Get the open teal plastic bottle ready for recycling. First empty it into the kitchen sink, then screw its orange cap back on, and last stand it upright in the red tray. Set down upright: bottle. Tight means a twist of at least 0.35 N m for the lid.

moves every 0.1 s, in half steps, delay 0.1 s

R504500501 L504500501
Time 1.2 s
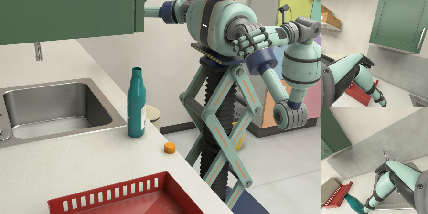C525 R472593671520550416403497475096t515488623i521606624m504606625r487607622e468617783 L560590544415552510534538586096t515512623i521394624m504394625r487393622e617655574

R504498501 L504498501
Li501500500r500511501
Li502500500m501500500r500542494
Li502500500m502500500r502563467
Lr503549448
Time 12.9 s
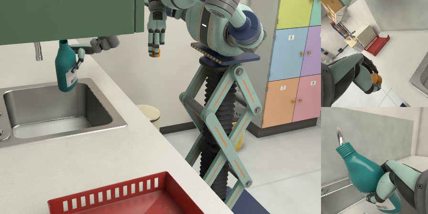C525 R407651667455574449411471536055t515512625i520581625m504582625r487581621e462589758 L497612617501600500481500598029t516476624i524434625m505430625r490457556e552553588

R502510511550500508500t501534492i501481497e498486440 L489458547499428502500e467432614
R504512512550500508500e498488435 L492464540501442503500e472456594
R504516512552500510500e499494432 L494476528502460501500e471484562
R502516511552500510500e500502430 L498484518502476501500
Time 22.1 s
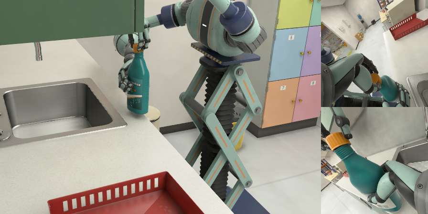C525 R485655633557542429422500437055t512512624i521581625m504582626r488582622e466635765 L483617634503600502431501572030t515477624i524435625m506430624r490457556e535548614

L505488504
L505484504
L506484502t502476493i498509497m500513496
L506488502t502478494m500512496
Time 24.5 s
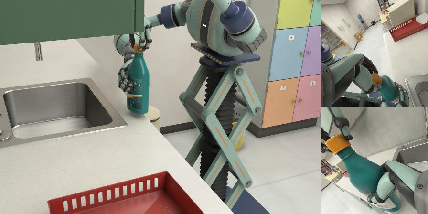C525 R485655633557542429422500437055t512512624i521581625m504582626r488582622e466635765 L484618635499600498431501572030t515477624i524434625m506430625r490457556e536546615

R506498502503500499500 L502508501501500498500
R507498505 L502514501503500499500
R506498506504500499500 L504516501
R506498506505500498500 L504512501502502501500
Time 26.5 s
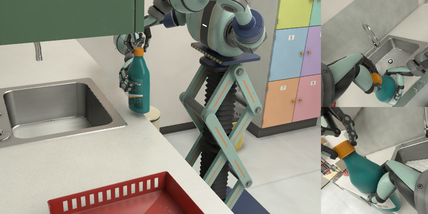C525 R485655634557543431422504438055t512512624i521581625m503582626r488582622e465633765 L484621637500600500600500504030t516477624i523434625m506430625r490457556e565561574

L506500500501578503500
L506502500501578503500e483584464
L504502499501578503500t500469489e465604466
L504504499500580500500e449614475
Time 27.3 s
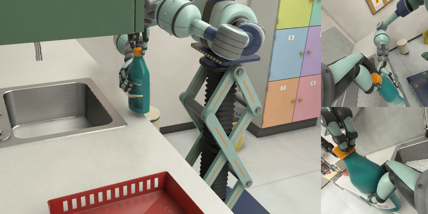C525 R485655634557544431422504438055t512512624i521581625m503582626r488582622e465633765 L485621636501600500532500405030t516476624i523434625m506430625r490457556e555593565

L506504500500608500500
L504504499500608500500e404520559
L503504499500606500500
L504504499500604500500
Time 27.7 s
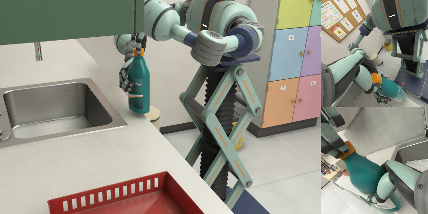C525 R485655634557543431422504438055t511512624i521581625m503582626r488582622e465633765 L485621635501600500467500405030t516476624i523434625m506430625r490457556e539596574

L504504499500594500500e424496568
L504502501500580500500t497470489e447472557
L504502501498566499500t493469489i499515495m500515494e463456550
L504502499497558501500t490470489m500514495e473446545
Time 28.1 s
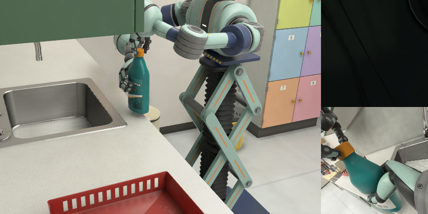C525 R485655634557544430421503438055t512512624i520581625m503582626r488582622e465633766 L485621635501600500419501442028t524476624i523434625m506432624r490457556e530591584

L503502499499552502500t487470489m500513495e482438544
L503500499500546500500e484442545
L504502499500530500500e483466536
L504502501t485472490i498511497m501514495
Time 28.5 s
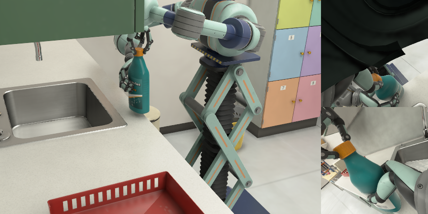C525 R485655634556543430421503439055t513512624i520581625m503582626r488582622e465634766 L485621635501600499404501471025t524474623i524437625m505432624r490457556e529578590

Lt486470489i498512496m501517494
Lt492475491i499504499m500521492
Lt499488496i499504499m499514495
Lt502509504i501495501m500495502r500501503
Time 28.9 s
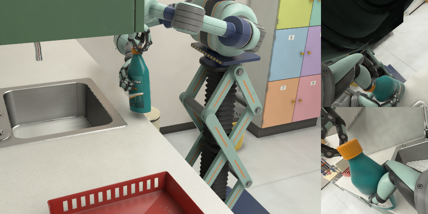C525 R485654634557543430422503438055t509511624i521579625m504582626r488583622e465633766 L485622634501600500404501474000t510452617i522447622m506443621r490457556e529578590

Lt504518506i501488503m500487504r500501505
Lt503522506i502484503m500484503r500501505
Lt502519504i501486502m500487502r500501505
Lt501519502i501488501m500489501r500501504
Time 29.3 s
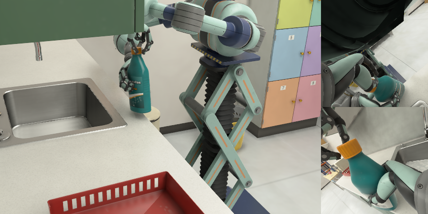C525 R485655634558543430422503437055t510511624i521580625m504582626r488582622e465633766 L485622635501600499403501474024t514471623i523434624m506429625r490458561e529578590

Lt501516501i500489501m500491501r500501504
Lt500508500m500495500
Lt500501500m500499500
Lt500498500m500501500
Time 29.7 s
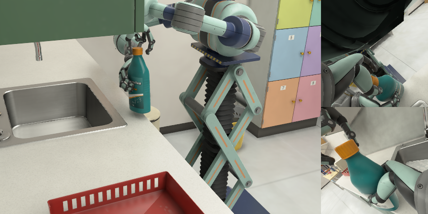C525 R485655634557543431422503437055t511511624i521580625m504582626r488582622e465633766 L485622635501600499403501474051t515487624i523422626m506420625r490459566e529578590

hold
L503498503500484500500
L502498505500462500500
L502498505500436500500e513506481
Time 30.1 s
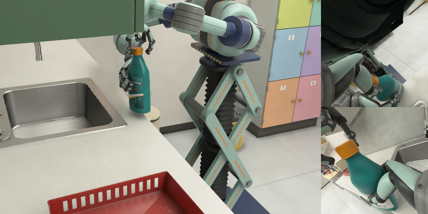C525 R485655634557543431422503437055t511511624i521580625m504582626r488582622e465633766 L485622635501600499406501467050t515485624i523421626m506421625r490459566e530578589

L502498505500418500500
L502496505500422500500e527500472
L502498505502440501500
L502496505502466501500
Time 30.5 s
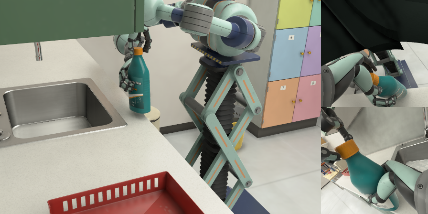C525 R485655634557543431422503437055t511511624i521580625m504582626r488582622e465633766 L485622636502600499435501424049t515485624i523421626m506421625r490459566e538576581

L503498503
hold
hold
R504498499504500501500
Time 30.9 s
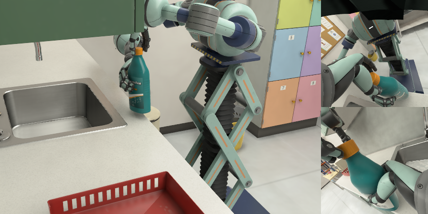C525 R485655634557543431422503437055t511511624i521580625m504582626r488582622e465633766 L484622636501600500443501418050t515485624i523421626m506421625r490459566e539577580

R506498502505500504500
R506496502509500505500
R503498503513500505500
R503496503511500504500
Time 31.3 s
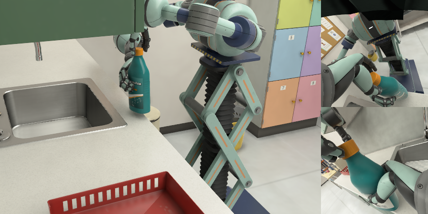C525 R485655634556548433422504438055t511511624i521580625m504582626r488582622e463629764 L484622636501600500442501418050t515485624i523421626m506421625r490459566e539577580

R503498503509500503500
hold
hold
hold
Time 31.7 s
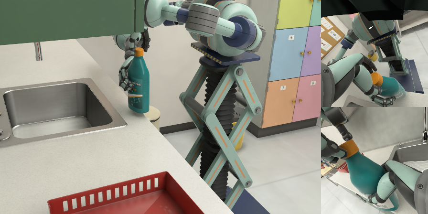C525 R485655635555553435422506438055t511511624i521580625m504582626r488582622e463626763 L484622636501600500442501418050t515485624i523421626m506421625r490459566e539577580

Lt500496500i500504500m500504500
Lt500495500i500505500m500505500
Lt500495500i500505500m500505500
Lt500496500i500505500m500505500
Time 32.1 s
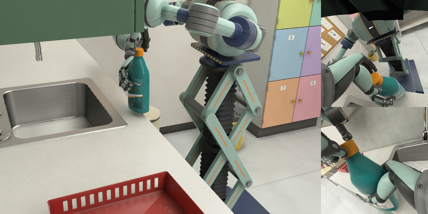C525 R485655635555553435422506438055t511511624i521580625m504582626r488582622e463626763 L484622636501600500442501418042t515482624i523425626m506425625r490459566e539577580

L503498503t500496500i500505500m500505500
Lt500496500i500506500m500505500
Lt500501500i500506500m500505500
Lt500493499i500503499m500503499
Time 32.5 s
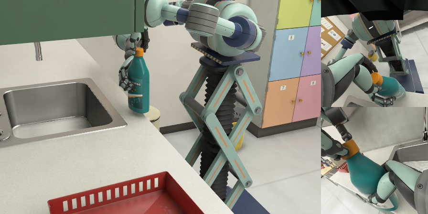C525 R485655635555553435422506438055t511511624i521580625m504582626r488582622e463626763 L484622636501600500442501418035t515481625i524431626m506430626r490459566e539577580

Lt501480495i499507498m500507497r500500498
Lt503467490i498512496m500512495r500500497
Lt503466488i498515495m500515494r500500497
Lt503467489i498517495m499517494r500500497
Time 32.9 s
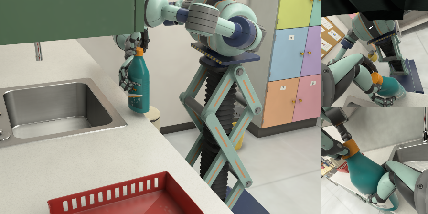C525 R485655635555553435422506438055t511511624i521580625m504582626r488582622e463626763 L484622636501600500442501418032t515477624i524432625m506430625r490459563e539577580

Lr500500497
hold
Lr500499497
L504498501499508502500
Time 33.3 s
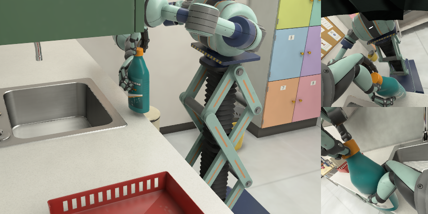C525 R485655635555553435422506438055t511511624i521580625m504582626r488582622e463626763 L484622636501600500442501418031t515478624i524433625m505431625r490459560e539577580

L504498501499524502500
L504500501500536500500r500499498e458512534
L504500501498540499500
L504500501498542499500
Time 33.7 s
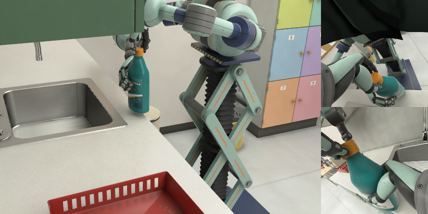C525 R485655635555553435421506439055t511511624i521580625m504582626r488582622e463626763 L484622636501600500426501433030t520478624i523432625m505433625r490458557e535577584

L504498501500542500500t496466488m501513494r500499499
R506498500500498500500 L504500501500538500500t493467488m501512495e464510534
L506500502499534502500t490467488
R506498502 L506500502499526502500t487467489
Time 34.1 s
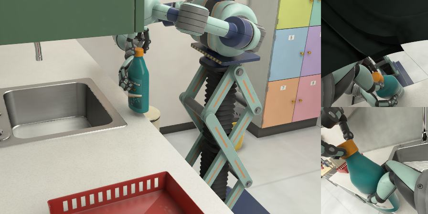C525 R485655634554553435421506439055t512511625i521580625m504582626r488581621e463627763 L484622636501600500412501452030t525477624i523432625m505434624r490457556e531577588

hold
L504500501498506499500t485467488
hold
R506498500501494498500 Lt483467488
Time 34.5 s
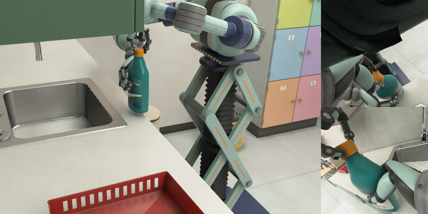C525 R485655635554553434421505439055t513511625i521580625m503581625r488581621e463627763 L484622636501600500409501459029t525477624i523432625m504434624r490457556e530578589

hold
Lt481467487m502511496
hold
L506500502500508500500
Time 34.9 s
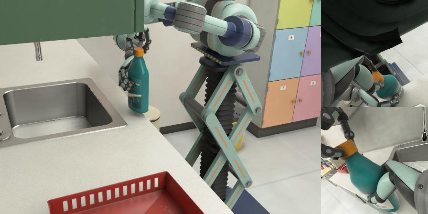C525 R485655634554552434421505439055t513511625i521580625m503581625r488581621e463627763 L484621636501600499409501458030t524477624i523432625m505434625r490457556e530578589

L504500501500514500500
R508500503 L504502501499520502500
L506502502499524502500
L506502502500520500500
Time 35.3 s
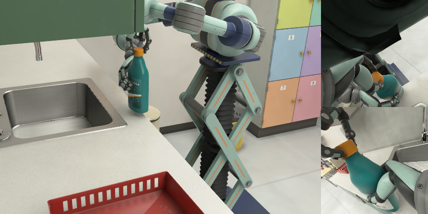C525 R484655635554552434421505439055t513511625i520580625m503581625r488581621e463627764 L484621636501600500406501466030t523477624i523432625m505433625r490457556e529578590

L505500504498512499500
hold
hold
hold
